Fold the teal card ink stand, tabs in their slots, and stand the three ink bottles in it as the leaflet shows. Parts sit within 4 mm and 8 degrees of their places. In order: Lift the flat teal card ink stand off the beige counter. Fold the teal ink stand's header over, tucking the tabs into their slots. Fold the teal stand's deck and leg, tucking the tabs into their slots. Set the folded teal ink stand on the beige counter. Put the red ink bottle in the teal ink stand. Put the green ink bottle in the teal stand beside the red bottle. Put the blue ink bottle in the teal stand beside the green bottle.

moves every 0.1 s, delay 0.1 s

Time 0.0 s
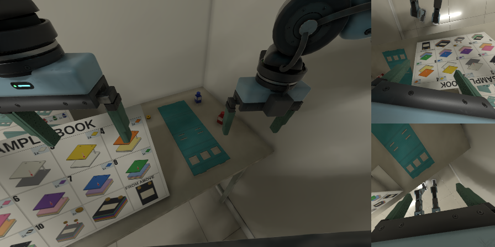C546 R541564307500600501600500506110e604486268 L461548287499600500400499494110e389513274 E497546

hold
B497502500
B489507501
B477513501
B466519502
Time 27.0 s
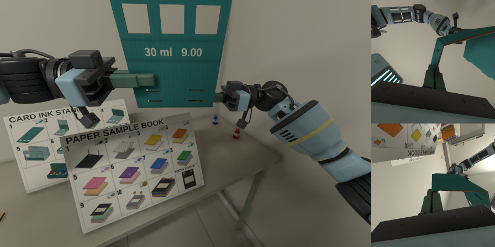C531 R511536347400500497503504400002e604573290 L488514317600500504496493600002e379515260 E497530

R501506476521498501500 L500493506472500499500e504497503
R501503476520498501500 L500493506474500499500e504495501
R501501476518498501500 L500495505476500499500e503498502
R501499479515498501500 L500495504479500499500e502498501
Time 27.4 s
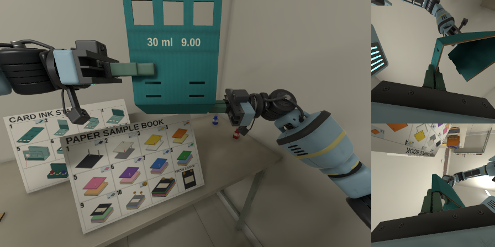C531 R511539338400500497503530405002e608577287 L487512319600499505496529596002e380514261 E497530

R501498482513498501500 L500497504483500499500e503498502
R501498486510498501500 L500498503487500500500e502498501
R501498490507498501500 L500498502491500500500
R500499495 L500500501495501500500
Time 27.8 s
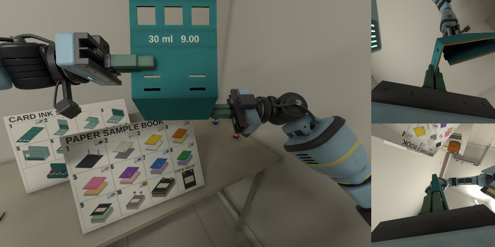C531 R512538330400501497503549413002e611579284 L488509321600499505496554584002e381513261 E497530

R500499498501498501500
hold
hold
hold
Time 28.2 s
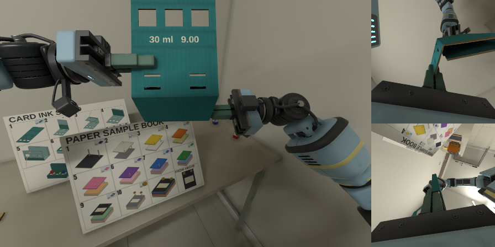C531 R512538330400501497503550414002e611579284 L488509321600499505496556582002e381513261 E497530

R500498499503498502500
R500496500506498502500
R500494501509498502500
R500492500511498502500
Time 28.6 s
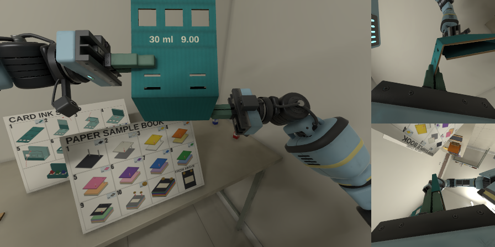C531 R512537330400501497503555417002e610579284 L488509321600499505496556583002e381513261 E497530

R499491500512498502500
R499490501514498502500
R499490502514497502500
R499491502513497502500 L500501501500500501500
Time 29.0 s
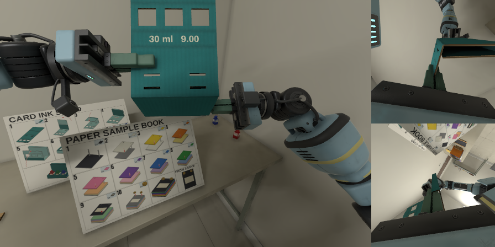C531 R512535331400501497503568426002e609578285 L487509321600499505497557582002e381513261 E497530

R499491501512497502500
R499492500511497502500
R499493500509497502500
R499494499508497502500
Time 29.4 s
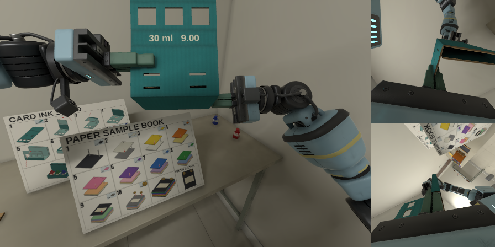C531 R512532333400501498502579438002e607577287 L488509321600499504497557582002e381513261 E497530

R499494498507497502500
R499495497506496502500
R499496497
hold
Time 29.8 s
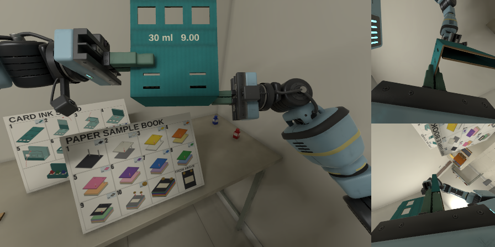C531 R512530334400501498502584445002e606577288 L487509320600499504497556583002e381513261 E497530

hold
R499502494496497501500
R499507492490497501500e504503496
R499510491486496501500
